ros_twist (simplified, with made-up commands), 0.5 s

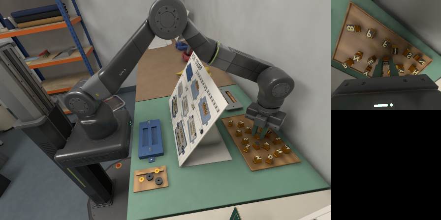R 702 -173 30, 0 0 -100, 63 -78 -1, 17. Base. Camera 370 -568 541, -1 78 -62, 98 -10 -14

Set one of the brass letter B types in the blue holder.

twist: {linear: {x: -0.028, y: 0.004, z: 0.131}, angular: {x: 0.00, y: 0.00, z: 0.04}}
gripper: {position: 0.000}
cmd_vel: {linear: {x: 0.000, y: 0.000}, angular: {z: 0.000}}
